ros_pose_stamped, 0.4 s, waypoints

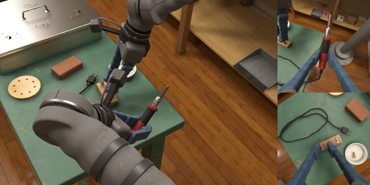R 718 42 957, 30 17 -94, 50 -87 0, 22. L 592 184 1001, -31 -64 -71, -90 44 0, 19. Camera 451 641 1627, 21 -65 -73, -94 -34 4
right_pose: {position: {x: 0.7180, y: 0.0422, z: 0.9571}, orientation: {x: -0.952, y: -0.253, z: -0.167, w: 0.044}}
right_gripper: {position: 0.0216}
left_pose: {position: {x: 0.5921, y: 0.1838, z: 1.0013}, orientation: {x: 0.489, y: -0.784, z: 0.203, w: 0.325}}
left_gripper: {position: 0.0190}

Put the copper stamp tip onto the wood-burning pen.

right_pose: {position: {x: 0.7240, y: 0.0456, z: 0.9158}, orientation: {x: -0.951, y: -0.254, z: -0.168, w: 0.045}}
left_pose: {position: {x: 0.5920, y: 0.1838, z: 1.0014}, orientation: {x: 0.489, y: -0.783, z: 0.203, w: 0.325}}
left_gripper: {position: 0.0004}
